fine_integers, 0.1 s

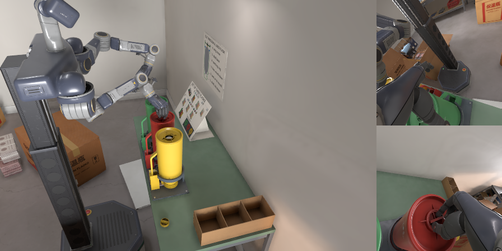R 462 101 984, 1 -2 -100, 71 -70 2, 6, tips 15 32 124, 15 61 126, 6 44 74, -10 40 66, -22 39 59. L 401 376 1050, -4 7 -100, 77 64 1, 96, tips 15 36 106, 21 -130 107, 4 -131 108, -13 -131 105, -31 -125 84. Base. Camera 177 -1103 1779, 28 77 -57, 94 -33 2
46220,10106,98402,28751,12093,99,568,1505,3186,12414,1536,6137,12560,645,4371,7450,-975,4024,6631,-2163,3919,5931,40087,37612,104989,-13018,-27793,-754,9600,1484,3613,10640,2107,-12968,10686,410,-13079,10809,-1291,-13059,10486,-3074,-12469,8370,0,0,0

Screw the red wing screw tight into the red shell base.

46391,10064,98255,30495,5593,90,661,1592,3142,12472,1527,6151,12525,558,4362,7417,-1027,4027,6621,-2115,3938,5911,40168,37643,104956,-13014,-27788,-742,9600,1483,3617,10639,2103,-12971,10681,436,-13071,10746,-1214,-13017,10498,-3070,-12482,8418,-1,28,1
